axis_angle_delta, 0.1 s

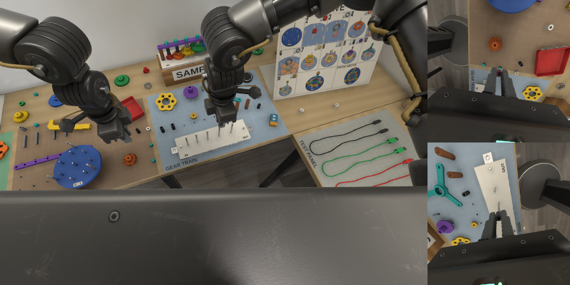R 424 -25 111, 0 0 -100, -95 -30 0, 12. L 369 254 123, 0 0 -100, 97 26 0, 12. Base. Camera 110 0 632, 42 -1 -91, -1 -100 0

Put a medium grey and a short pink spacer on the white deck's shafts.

right position: -0.1 0.2 -0.9; rotation: 0.75 -0.35 0.56 0.1; gripper: 0.0
left position: 0.0 0.0 0.0; gripper: 0.0
base: 0.0 0.0 0.0
